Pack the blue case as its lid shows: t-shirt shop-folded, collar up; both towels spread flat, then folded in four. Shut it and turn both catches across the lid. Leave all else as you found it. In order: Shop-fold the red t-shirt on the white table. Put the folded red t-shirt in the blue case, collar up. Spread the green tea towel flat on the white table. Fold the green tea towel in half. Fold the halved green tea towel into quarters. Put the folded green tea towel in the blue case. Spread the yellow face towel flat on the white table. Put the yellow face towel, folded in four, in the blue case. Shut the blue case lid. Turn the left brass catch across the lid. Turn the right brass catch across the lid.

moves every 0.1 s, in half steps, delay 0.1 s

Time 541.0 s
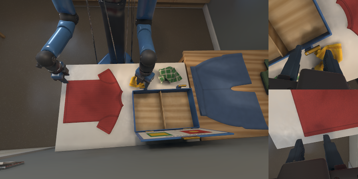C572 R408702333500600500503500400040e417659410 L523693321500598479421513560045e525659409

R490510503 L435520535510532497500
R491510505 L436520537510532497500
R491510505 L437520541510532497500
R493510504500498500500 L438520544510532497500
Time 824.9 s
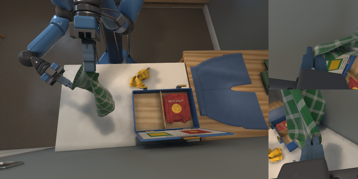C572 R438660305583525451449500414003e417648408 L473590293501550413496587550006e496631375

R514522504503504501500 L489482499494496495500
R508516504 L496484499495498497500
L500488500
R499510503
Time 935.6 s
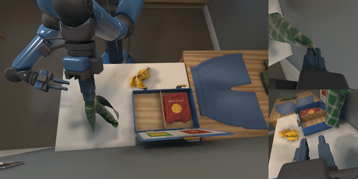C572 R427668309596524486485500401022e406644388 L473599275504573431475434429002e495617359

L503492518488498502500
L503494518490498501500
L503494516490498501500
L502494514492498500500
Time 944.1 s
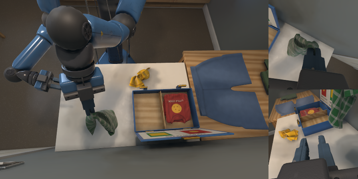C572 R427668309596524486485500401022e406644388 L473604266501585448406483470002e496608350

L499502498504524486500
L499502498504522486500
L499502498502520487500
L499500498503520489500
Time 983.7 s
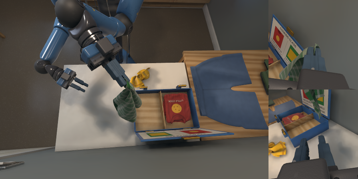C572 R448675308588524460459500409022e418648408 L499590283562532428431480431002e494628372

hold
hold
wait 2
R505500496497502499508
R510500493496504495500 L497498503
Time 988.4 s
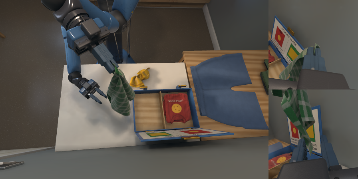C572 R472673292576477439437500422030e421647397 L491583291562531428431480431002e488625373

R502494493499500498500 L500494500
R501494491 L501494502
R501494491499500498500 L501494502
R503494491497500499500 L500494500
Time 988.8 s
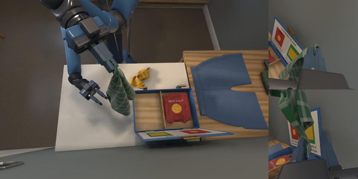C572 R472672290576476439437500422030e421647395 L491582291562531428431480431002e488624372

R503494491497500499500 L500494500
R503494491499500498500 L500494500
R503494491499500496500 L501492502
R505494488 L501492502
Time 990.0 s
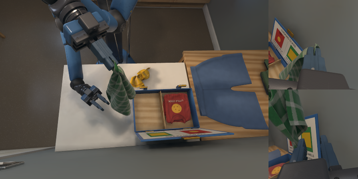C572 R476668282574469440437500422030e423644385 L491579291562531428431480431002e486623371

R519494481497500499500 L500494500
R521496485499500496500
R521494487499500496500 L501496502
R522494489497500499500
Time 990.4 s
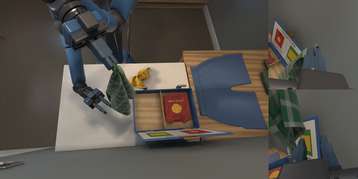C572 R480667279574467441437500422030e425641378 L491578291562531428431480431002e486622370

R522494491497500499500
R523492493497500497500
R522490497 L500498500
R523486499499500498500
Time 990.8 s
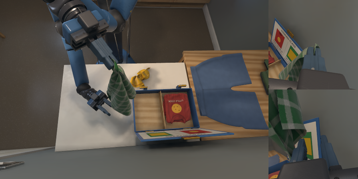C572 R484666276573464442438500422030e428638373 L491578291562531428431480431002e486622370

R519486500499500498500
R511484501
R504480501
R501482502
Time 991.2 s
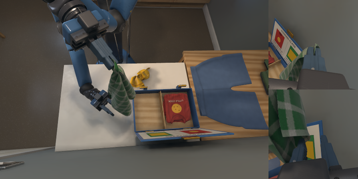C572 R488662276572463442438500422030e430639374 L491577291562531428431480431002e486622370

R501482502
R501484502
R500484500
R498490501
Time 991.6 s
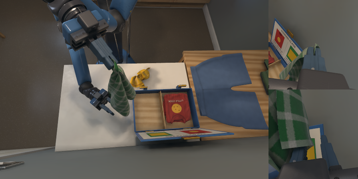C572 R489659276573463442438500422030e429640378 L491577291562531428431480431002e486622370

hold
hold
hold
hold
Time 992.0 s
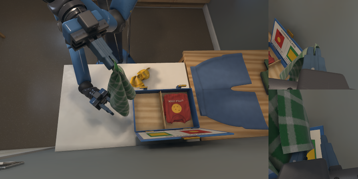C572 R488658276572463442438500422030e428641379 L491577291562531428431480431002e486622370

hold
hold
hold
hold
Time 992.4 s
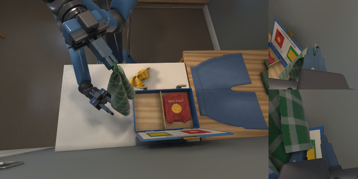C572 R488657276572463442438500422030e428641379 L491577291562531428431480431002e486622370

hold
hold
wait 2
R499498503500500500492
R497498503
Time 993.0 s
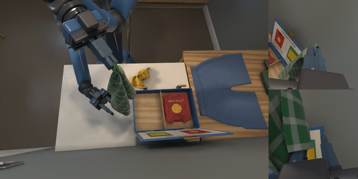C572 R488657276572463442438500422030e428641379 L491577291562531428431480431002e486622370

R495496506
R494496506
R494496506501500502492
R492496507503502503500
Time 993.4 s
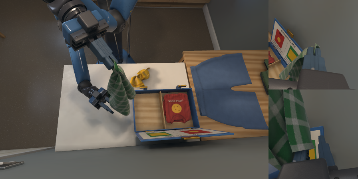C572 R487657277573463442438500422015e428642380 L491577291562531428431480431002e486622370

R490496509504502505500
R490496509504502505500
R492496509504502505500
R492494509506502505500
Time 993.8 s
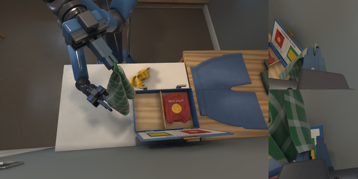C572 R485656279573468440436500423014e426644386 L491577291562531428431480431002e486622370

R490494507506502505500
R490496507504502505500
R492496507504502505500
R494498506504502505500
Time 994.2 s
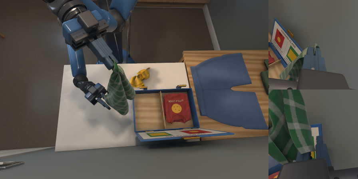C572 R483655281573473438435500424014e424645391 L491577291562531428431480431002e486622370

R495498506
R497498505501500502500
R499498503
hold
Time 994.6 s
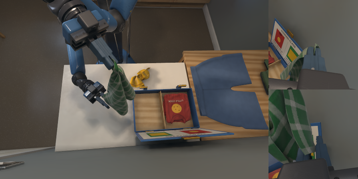C572 R482655282573476437435500424014e424646394 L491577291562531428431480431002e486622370

hold
hold
hold
hold
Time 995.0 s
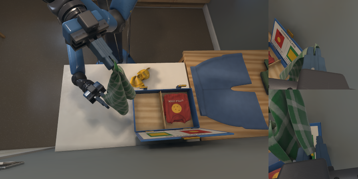C572 R482655282573475437435500424014e424646394 L491577291562531428431480431002e486622370

hold
hold
hold
hold
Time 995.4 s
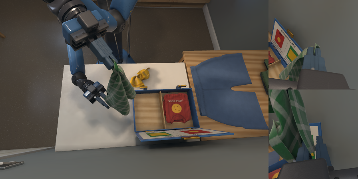C572 R482655282573475437435500424014e424646394 L491577291562531428431480431002e486622370

hold
hold
hold
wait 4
R499500503503500503500
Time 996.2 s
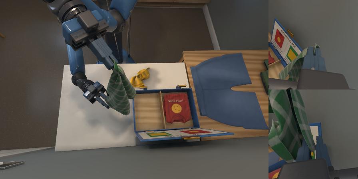C572 R482655282573475437435500424014e424646394 L491577291562531428431480431002e486622370

R499498503506500506500
R497498505509500510500
R495498506510500513500
R494498506513500515500
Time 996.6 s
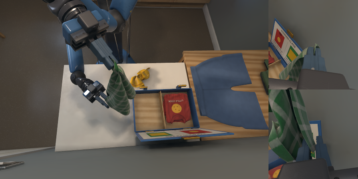C572 R482655282575481436435500424014e423647396 L491577291562531428431480431002e486622370

R494496506513500515500
R493496504513500515497
R494498506514500517508
R494498506513500515500
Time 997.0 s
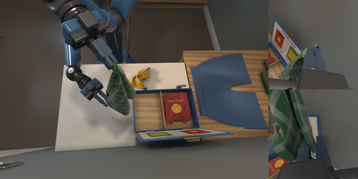C572 R480654283576496435435500424014e422647400 L491577291562531428431480431002e486622370

R493498504510500513500
R495498504509500510500
R497498503507500508500
R499500503504500505500
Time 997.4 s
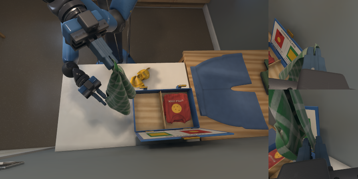C572 R479654284575510435435500424012e421648401 L491577291562531428431480431002e486622370

hold
hold
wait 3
R499498503500500500495
R500498506
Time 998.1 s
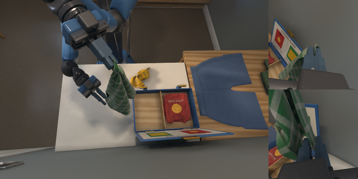C572 R479654285575512435435500424012e421648402 L491577291562531428431480431002e486622370

hold
hold
hold
R500500500500500500497
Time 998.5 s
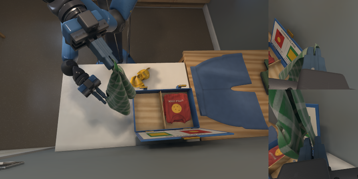C572 R479654285575512435435500424004e421648402 L491577291562531428431480431002e486622370

hold
hold
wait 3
R496500501 L501500502501502497500
R494500500499500503500 L500502500505504494500
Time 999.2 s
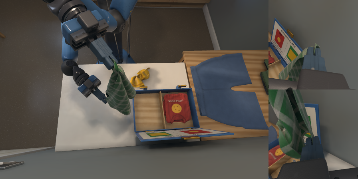C572 R479654285575512435435500424002e421648402 L491577291562531428431480431002e486622370

R492500500499500504500 L502502499504504492500
R492500500500500506500 L502502499506504492500
R490500501498500507500 L503504501506506492500
R488500502498500507500 L501504502508508491500
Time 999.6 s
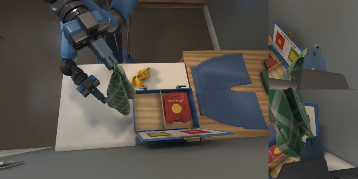C572 R477654285575514435435498424002e421648403 L492578290562530427428486433002e487623371

R488500502498500507500 L500504500507508489500
R487500500498500507500 L502504499507508489500
R485500500499500509500 L502504499509510489500
R485498500499502509500 L502506499509510489500
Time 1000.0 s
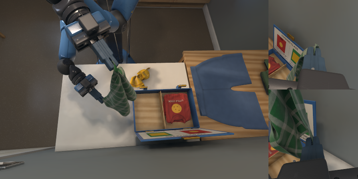C572 R474654286574517435435494424002e421648403 L492579290559530425423495437002e488624372

R485498500499502509500 L502508499508510487500
R483500499497500509500 L502506499510512486500
R481500500497500509500 L503506501510512486500
R481500500499500511500 L502508499512512484500
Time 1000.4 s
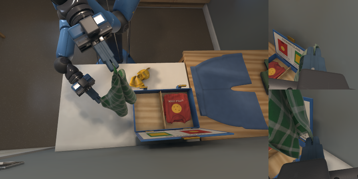C572 R471654285572521434435488425002e420648403 L492580290556530423418507444002e490626373

R481500500497500511500 L502508499512512484500
R479498498497500511500 L502508499512512484500
R479498498497502511500 L502510499512514484500
R477498499497502511500 L502510499514514483500
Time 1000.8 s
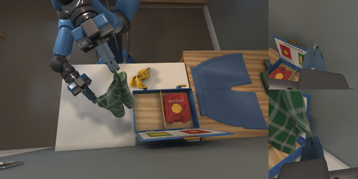C572 R466654285570526434436481425002e420648403 L493582290552531420415522453002e492628374

R477498501498500513500 L502512499514514483500
R477498499498500513500 L502512499513516481500
R474498498496500514500 L502512499513516481500
R474498498496502514500 L504512499513516481500
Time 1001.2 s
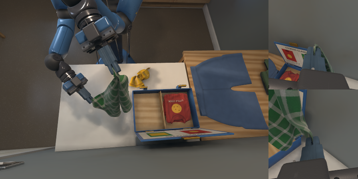C572 R461654285567532433438474426002e420648403 L493585290547532418414538465002e494630376

R475498500498502513500 L504514499513516481500
R472496498497502516500 L502514499512514484500
R472494496495500518500 L502514499510514484500
R472494496497500518500 L504514499510516484500
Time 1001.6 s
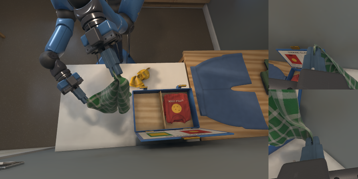C572 R455653285562537431441465427002e419648403 L494588289542534416417552480002e497632377

R470492497497500518500 L503514497510516484500
R469490495495502518500 L503514495510516484500
R469490493495502518500 L503516495510516484500
R467488494495500518500 L503516495510516484500
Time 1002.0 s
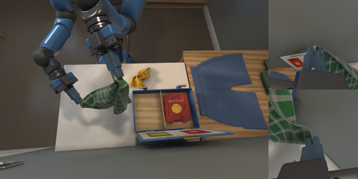C572 R449652284557543430446456429002e419648402 L494591289536536414422563494002e500634379

R467486494497500518500 L505518494510514484500
R467486494497502518500 L505518494510514484500
R469484493495502518500 L503518495510516484500
R468484491495502518500 L503518495510516484500
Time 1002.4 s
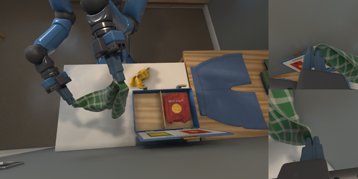C572 R441649282550549428452447430002e418647399 L495595287530538413430571507002e503636380

R468484491498500520500 L504520492510516484500
R469482493498500520500 L504520492510516484500
R470482492495502518500 L504520492510516484500
R470484492495502516500 L503520495508514485500
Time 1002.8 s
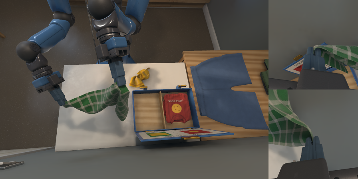C572 R434645280542553427460439432002e417647396 L496600286524541412441578521002e506637381

R470482492497500516500 L503520495508514485500
R473482494497500518500 L505520494508514485500
R475484493497502518500 L505522494508514485500
R475484493497502516500 L503522495508514487500
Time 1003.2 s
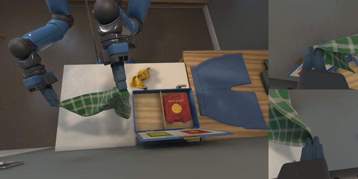C572 R428642279535556425468432434002e417646393 L496604284520544413453583531002e508638382

R477482493495500516500 L502522493508514487500
R479484494495500518500 L502522493507514489500
R480486496497502518500 L503522495507512489500
R480484496497502516500 L503524497507512489500
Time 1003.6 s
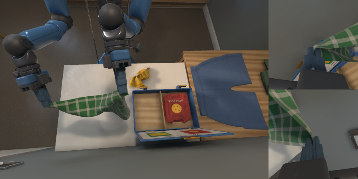C572 R422638277527558423476426437002e416645390 L497610283515548413465584541002e511639383

R482482495497500516500 L503524495505512490500
R482484495497500516500 L503522495504510492500
R484484495496500514500 L503522495506510492500
R486486494498500513500 L503524495506510492500
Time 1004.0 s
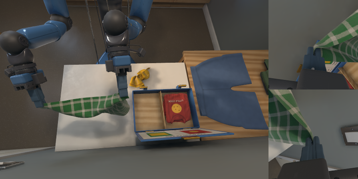C572 R418635276519559421485422439002e416645388 L497615282511551414475585547002e513640385

R486486494498502513500 L501522496506510492500
R486486496497502511500 L501520496504510492500
R486486496497500511500 L503520495504508492500
R488486495497500511500 L503520495504508492500
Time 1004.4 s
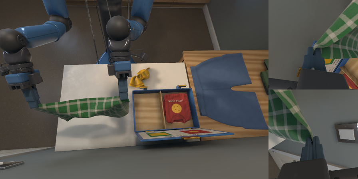C572 R415632275513559420492420440002e416644386 L498620280508554416484584552002e514641386

R489488497497500511500 L501518496505508494500
R491488497497500509500 L501516497503506495500
R491490497499500509500 L501514497503506495500
R493490498499500509500 L501514497503506495500
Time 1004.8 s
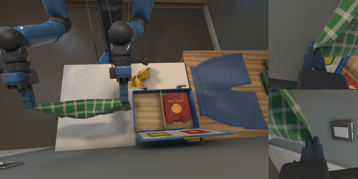C572 R412629274509558419499419442002e416644385 L498624279506555417491583555002e515641387

R493490498498500507500 L501514497503506495500
R493492498497502505500 L501512497503504495500
hold
R500498500501500502500
